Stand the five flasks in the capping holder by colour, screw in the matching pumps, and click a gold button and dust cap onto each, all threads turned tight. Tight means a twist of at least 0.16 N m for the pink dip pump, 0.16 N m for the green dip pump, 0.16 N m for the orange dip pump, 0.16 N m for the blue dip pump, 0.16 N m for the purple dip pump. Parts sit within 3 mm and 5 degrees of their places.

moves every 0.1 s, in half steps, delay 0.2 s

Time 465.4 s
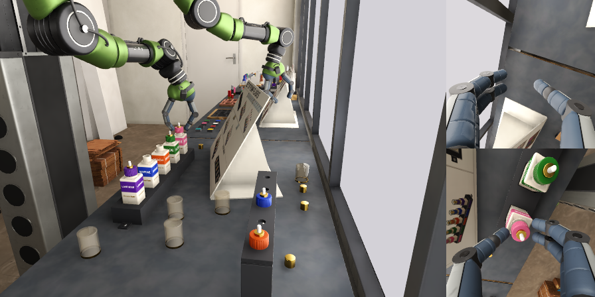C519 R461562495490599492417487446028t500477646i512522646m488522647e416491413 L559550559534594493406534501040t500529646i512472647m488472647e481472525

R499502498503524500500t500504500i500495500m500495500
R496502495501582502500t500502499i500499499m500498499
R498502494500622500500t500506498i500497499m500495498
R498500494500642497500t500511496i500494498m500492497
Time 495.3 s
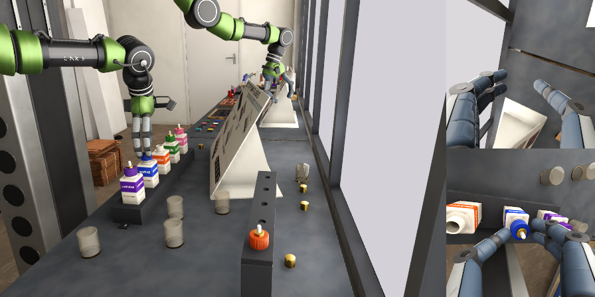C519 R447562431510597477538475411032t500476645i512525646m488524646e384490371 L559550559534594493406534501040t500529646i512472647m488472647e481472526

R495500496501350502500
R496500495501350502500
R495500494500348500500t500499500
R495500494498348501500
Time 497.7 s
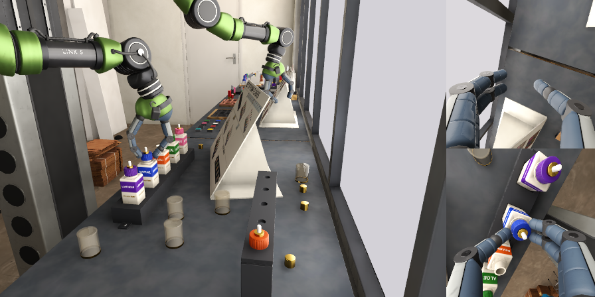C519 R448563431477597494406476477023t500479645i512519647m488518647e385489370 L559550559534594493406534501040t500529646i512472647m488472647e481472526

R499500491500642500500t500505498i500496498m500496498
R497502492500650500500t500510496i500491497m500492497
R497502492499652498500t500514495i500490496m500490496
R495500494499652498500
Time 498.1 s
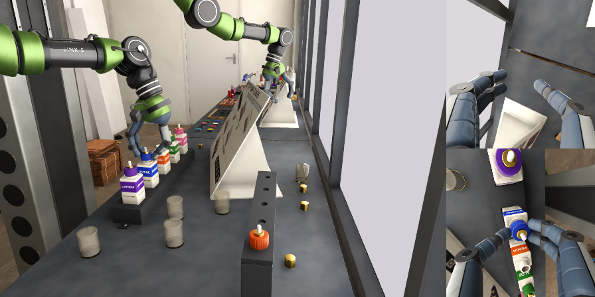C519 R448563431478597511413475542021t500479645i512518646m488517646e386490370 L559550559534594493406534501040t500529646i512472647m488472647e481472526

R494500495500652500500i500491497
R493500497500650500500
R493500497498650501500
R492500499500650503500
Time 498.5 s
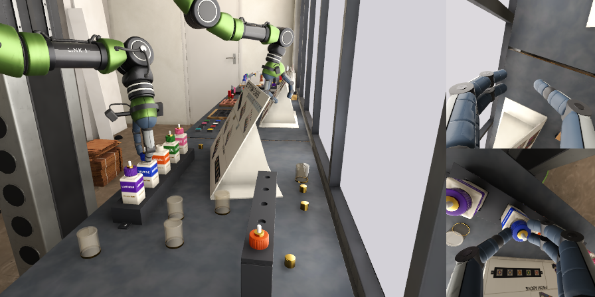C519 R448563430495597525477475594020t500480644i512518646m488517646e387490371 L559550559534594493406534501040t500529646i512472647m488472647e481472526

R493500500501652502500
R494500502501652502500
R494500502501652502500
R495500504501652502500
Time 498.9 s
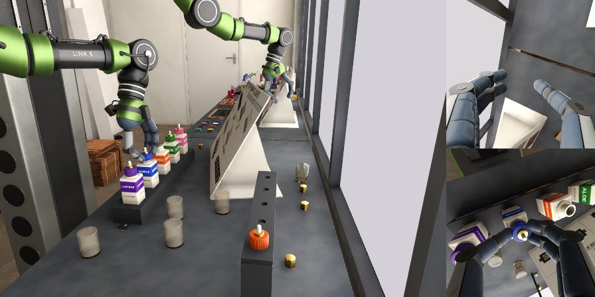C519 R447563431515597520557475578020t500481644i512518646m488517646e388491373 L559550559534594493406534501040t500529646i512472647m488472647e481472526

R495500504501652502500
R496500505501652502500
R498500504501652502500
R498500504501652502500
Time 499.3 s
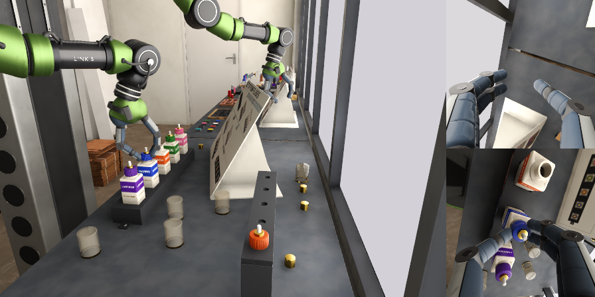C519 R447564431525597501597475505020t500481644i512518646m488517646e387491374 L559550559534594493406534501040t500529646i512472647m488472647e481472526

R500500503503652500500
R501500502502652499500
R501500502502652499500
R503500500502650499500
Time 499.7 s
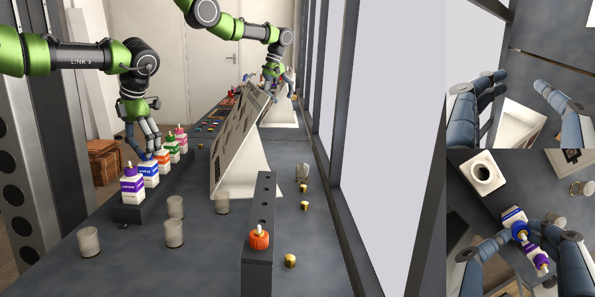C519 R447564432515597480557475422020t500481644i512518646m488517646e386490373 L559550559534594493406534501040t500529646i512472647m488472647e481472526

R503500500503650500500
R504500499502646499500
R502500499502630499500
R500500500502604499500
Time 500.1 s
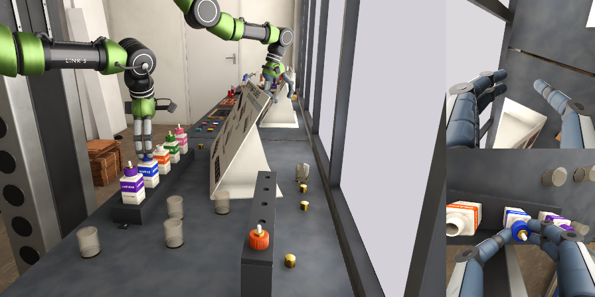C519 R448564432496597475488475404020t500481644i512518646m488517646e384490371 L559550559534594493406534501040t500529646i512472647m488472647e481472526

R500500500502566499500
hold
hold
hold
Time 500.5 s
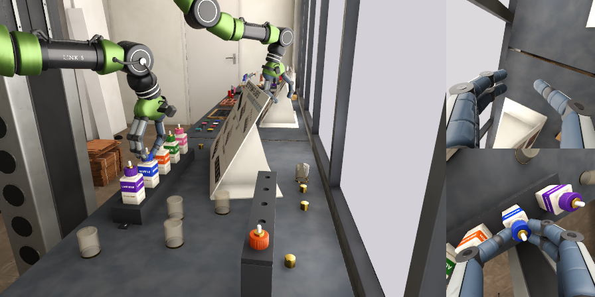C519 R448564432486597480445476420020t500481644i512518646m488517646e384489371 L559550559534594493406534501040t500529646i512472647m488472647e481472526

hold
R496500498500498500500t500508497i500493498m500493498
R496500498500492500500t500503499i500498499m500498499
R494498499500472500500t500499500i500501500m500501500
R494496499499446498500t500498500i500502500m500502500
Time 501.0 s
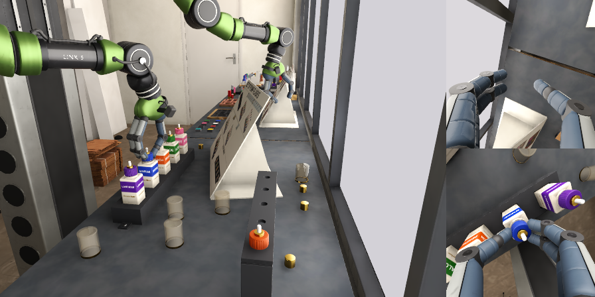C519 R448564432486597480445476420020t500481644i512518646m488517646e384489370 L559550559534594493406534501040t500529646i512472647m488472647e481472526

R494494499500412500500t500497500i500503500m500503500
R493494500500386500500t500497500i500503500m500503500
R493496500500368500500t500497500m500503500
R493498500502362499500i500503500m500504500
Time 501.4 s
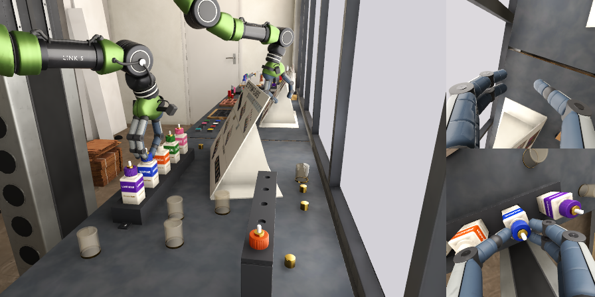C519 R448563431494597476475475406026t500478644i512521646m488520646e384490371 L559550559534594493406534501040t500529646i512472647m488472647e481472526

R492498499501360502500t500498501
R493498497501360502500i500502500m500503500
R495498496501360502500
R495500496501360502500t500499500
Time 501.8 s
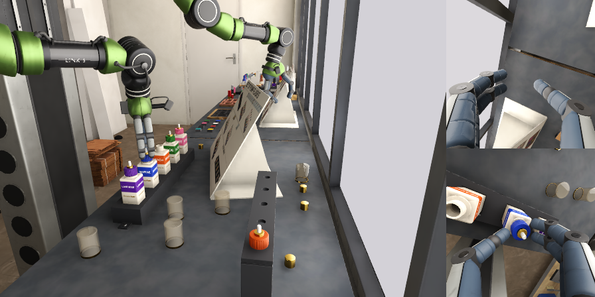C519 R447563431513597479549475416033t500475645i512524646m488524646e385490372 L559550559534594493406534501040t500529646i512472647m488472647e481472526

R496500495500360500500i500501500
R495500494498360501500
R497500492498360501500
R497500492498360501500
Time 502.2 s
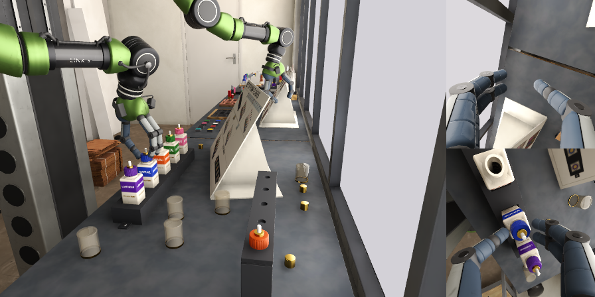C519 R447563431525597495594475478035t500474645i512525646m488525646e386491373 L559550559534594493406534501040t500529646i512472647m488472647e481472526

R498500494498360501500
R499498496498360501500
R502498496497362500500
R502500496499362498500
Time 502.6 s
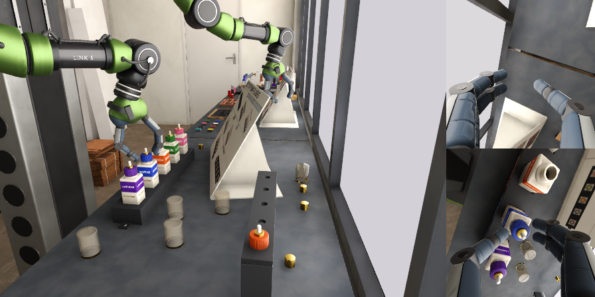C519 R447563431521597514580475554035t500473645i512525646m488525646e388491374 L559550559534594493406534501040t500529646i512472647m488472647e481472526

R502500496499360498500
R502500496499360498500
R503500498497360500500
R502500499497364500500t500503500i500496500m500496500
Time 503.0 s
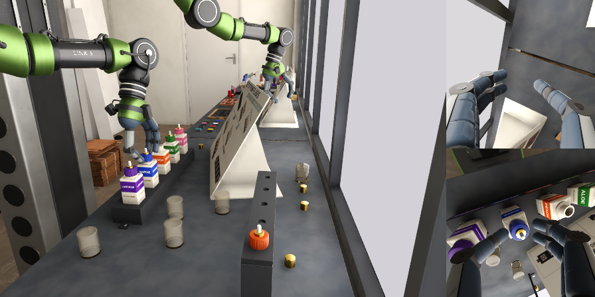C519 R448563431505597525517475595035t500473645i512525646m488525646e388491373 L559550559534594493406534501040t500529646i512472647m488472647e481472526

R502502499497380500500t500511500i500489500m500489500
R502504499499404498500t500505499i500496499m500496499
R500504497499440498500t500501500i500499500m500498500
R499502498500470497500t500504499i500496499m500497499
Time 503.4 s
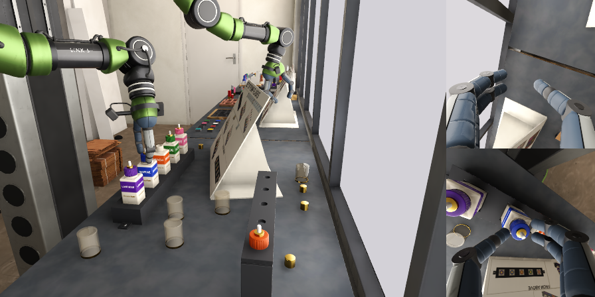C519 R448563431486597520447476581024t500479645i512520646m488520646e388490371 L559550559534594493406534501040t500529646i512472647m488472647e481472526

Rt500514495i500488497m500489497
Rt500522491i500482494m500483494
R497500500500500500500t500517493i500486495m500487495
Rm500488496
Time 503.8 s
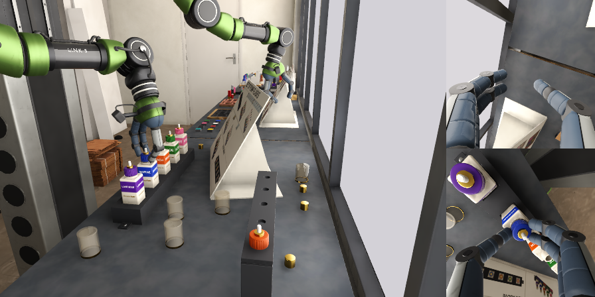C519 R448564430484597517432476569020t500481644i512519646m488517646e387490371 L559550559534594493406534501040t500529646i512472647m488472647e481472526

R496498498501514502500t500515494i500486495m500489496
R496500498501538502500
R495500496502570499500
R493500497500602500500
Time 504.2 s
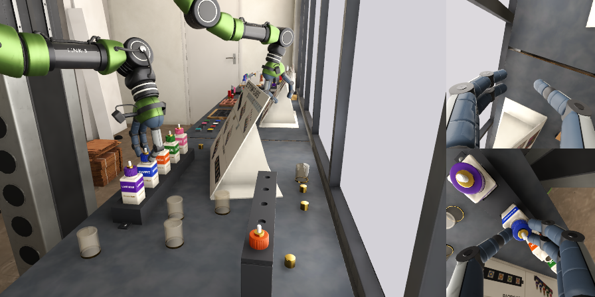C519 R448564430485597518437476574020t500482644i512519646m488517646e387490371 L559550559534594493406534501040t500529646i512472647m488472647e481472526

R490500497500626500500
R490500497501636502500
R492502499501640502500t500518493i500484494m500487495
R493502500501640502500t500520491i500482493m500485494
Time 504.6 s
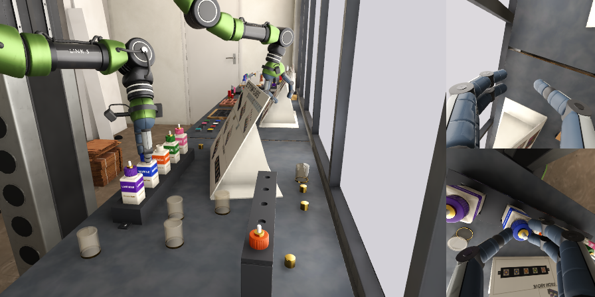C519 R448564430497597524485476596020t500482644i512519646m488517646e388491372 L559550559534594493406534501040t500529646i512472647m488472647e481472526

R494502502501642502500t500522490i500480492m500483493
R492502503501642502500
R494500505501642502500t500521491
R495500504501642502500
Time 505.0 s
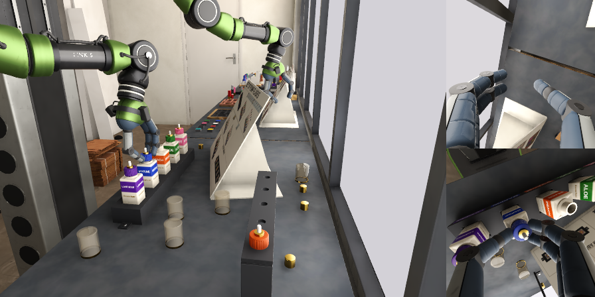C519 R447564431518597518567475570019t500482644i512519646m488517646e388491373 L559550559534594493406534501040t500529646i512472647m488472647e481472526

R496500505501642502500
R498500504501642502500t500519493i500481493m500485495
R498500504500642500500t500514495i500485495m500489496
R500500503502642499500
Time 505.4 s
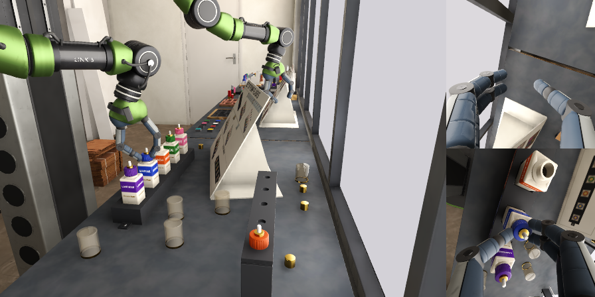C519 R447564431525597502597475508019t500482644i512519646m488517646e387491374 L559550559534594493406534501040t500529646i512472647m488472647e481472526

R500502503502628499500t500517493i500483493m500487495
R500502503503606500500t500519492i500481493m500485494
R500500500503586500500t500522491i500479492m500483494
R500500500502576499500t500521491
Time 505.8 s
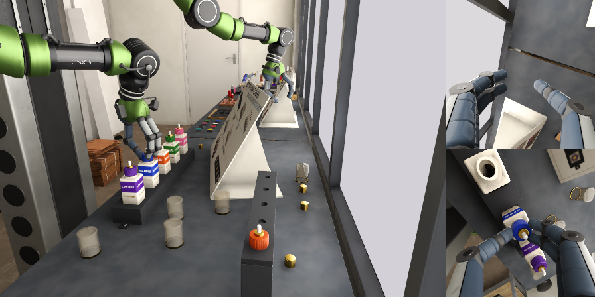C519 R447564432519597484574475437019t500482644i512519646m488517646e386490373 L559550559534594493406534501040t500529646i512472647m488472647e481472526

R502500499502572499500t500519492i500481492m500485494
R502500499502570499500t500514495i500485495m500490496
R502500499500570500500
R502500499500570500500
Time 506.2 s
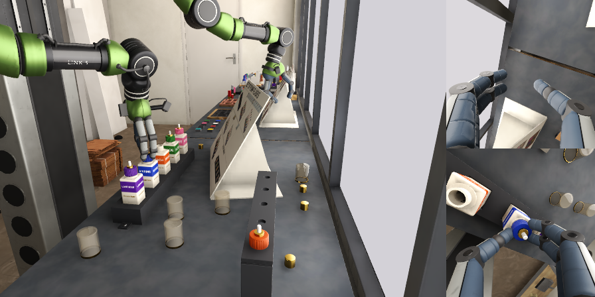C519 R447564432508597478534476409019t500482644i512519646m488516646e385490372 L559550559534594493406534501040t500529646i512472647m488472647e481472526

R502500499499568498500m500489496
R502500499500568497500
R502500499500570497500
R502500499502570499500t500517494i500484494m500486495
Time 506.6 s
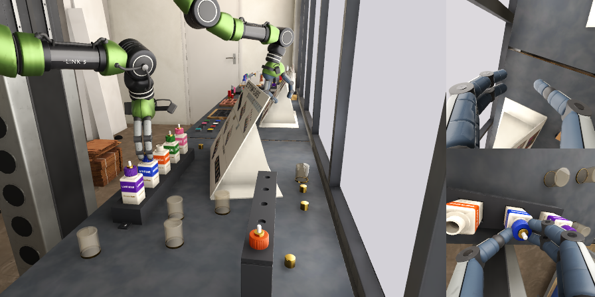C519 R448564432500597476501476403019t500482644i512519646m488517646e384490371 L559550559534594493406534501040t500529646i512472647m488472647e481472526

R500502497500570500500t500519492i500483493m500484494
R500502497500570500500t500521491i500482492m500482492
R499500498500558500500
R499500498500538500500m500481492
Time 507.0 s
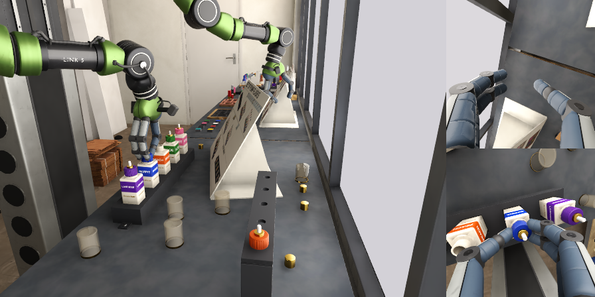C519 R448564432491597478463476410019t500482644i512517646m488518646e384490371 L559550559534594493406534501040t500529646i512472647m488472647e481472526

hold
R497500500500498500500
hold
hold
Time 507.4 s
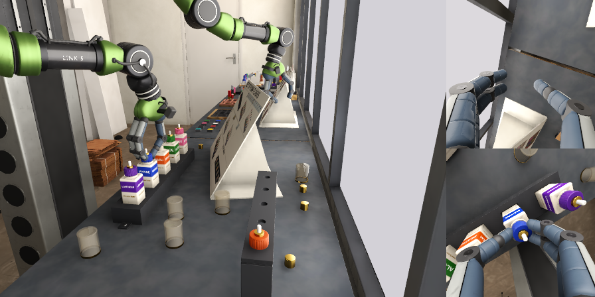C519 R448564432486597481445476420018t500482644i512517646m488518646e384489370 L559550559534594493406534501040t500529646i512472647m488472647e481472526

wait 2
Rt500516494i500486495m500484494
Rt500506498i500494498m500494498
Rt500499500i500501500m500501500
Rt500498500i500502500m500502500
Rt500497500i500503500m500503500
Rt500496500i500503500m500503500
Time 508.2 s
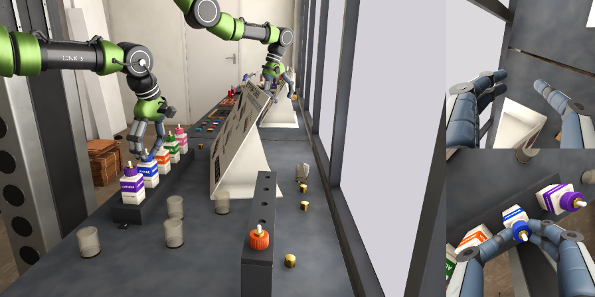C519 R448564432487597480447476418024t500480644i512520646m488521647e384489370 L559550559534594493406534501040t500529646i512472647m488472647e481472526

R499498498t500492501i500508500m500508500
Rm500506500
Rt500495501
hold
hold
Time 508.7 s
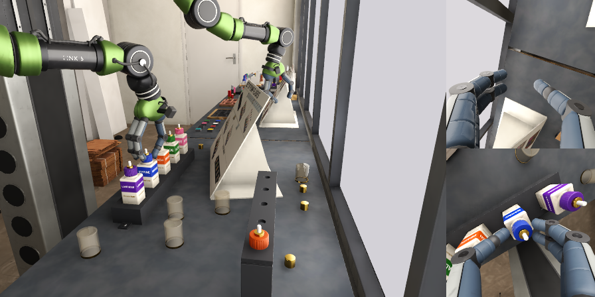C519 R448564432487597480447476418037t500473645i512527646m488527647e384489371 L559550559534594493406534501040t500529646i512472647m488472647e481472526

Rt500499500
R498498497
R507482485502498499500
R522464469504496499500t500497500i500503500m500503500
R549454438506496501500
R573452410507494500500
